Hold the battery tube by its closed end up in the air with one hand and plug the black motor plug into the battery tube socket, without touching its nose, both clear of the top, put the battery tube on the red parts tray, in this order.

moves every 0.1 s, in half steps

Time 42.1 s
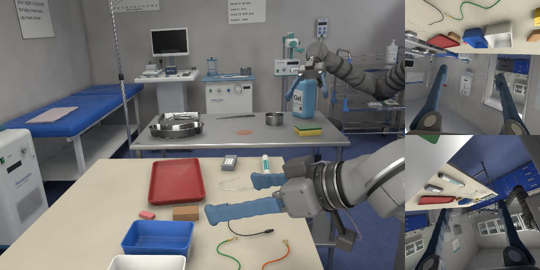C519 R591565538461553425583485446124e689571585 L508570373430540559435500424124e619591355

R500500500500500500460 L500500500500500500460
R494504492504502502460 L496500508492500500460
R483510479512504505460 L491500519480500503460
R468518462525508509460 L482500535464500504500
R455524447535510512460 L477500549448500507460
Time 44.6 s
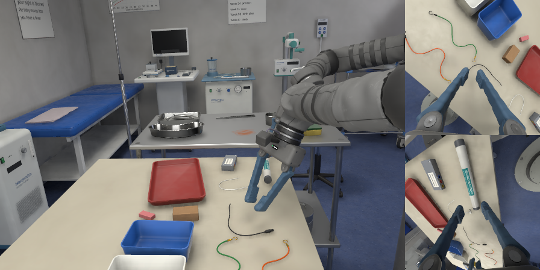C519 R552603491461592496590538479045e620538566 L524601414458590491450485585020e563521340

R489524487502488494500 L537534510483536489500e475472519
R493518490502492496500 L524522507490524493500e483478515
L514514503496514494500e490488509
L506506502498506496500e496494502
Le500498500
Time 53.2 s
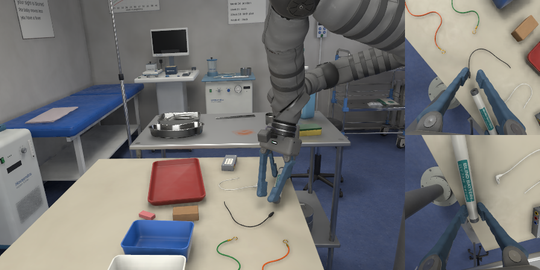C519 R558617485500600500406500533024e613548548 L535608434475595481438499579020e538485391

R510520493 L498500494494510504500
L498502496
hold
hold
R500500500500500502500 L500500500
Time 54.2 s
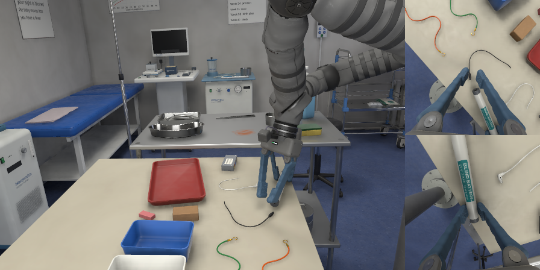C519 R559620484500600500408500539024e613550548 L535608433472594480441500580020e538484393

L504516496500478500500
L506522494500470500500
L506532494500466500500
L506540496500466500500
L504546496500476500500
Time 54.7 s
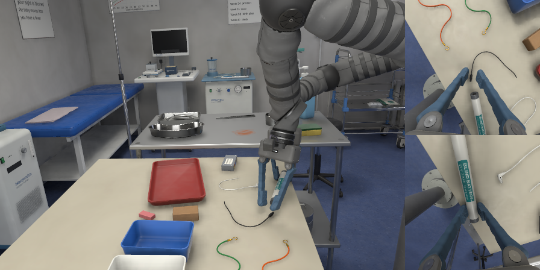C519 R559620484500600500408500539024e613550548 L536613432477594475426500568020e535490395

L502544500
L502536500
L500524500
L500516500
L500512500
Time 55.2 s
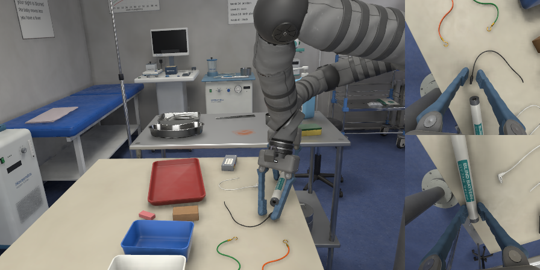C519 R559620484500600500408500539024e613550548 L536621432478594473423500563020e533495398

L500508500
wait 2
L500508500500500500490
L500508500500500500490
L500508500500500500490
L500508500500500500492
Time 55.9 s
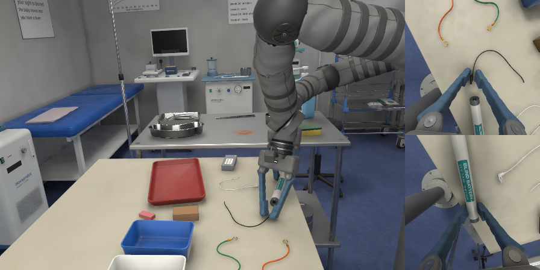C519 R559620485500600500408500539024e613550548 L536621432478594473423500563010e533496398

L500506500500500500495
L500506500500500500495
L500506500500500500495
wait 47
L500500500
hold
hold
hold
L500502500
L500504500
L500506500
hold
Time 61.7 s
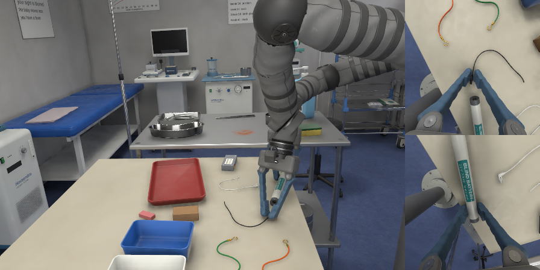C519 R559620485500600500408500539024e613550548 L536621432478594473423500563005e533496399

L500496500502498498500
L502478502506496498500
L507460512510490495500
L516450529517484489500
L523456551525476484506
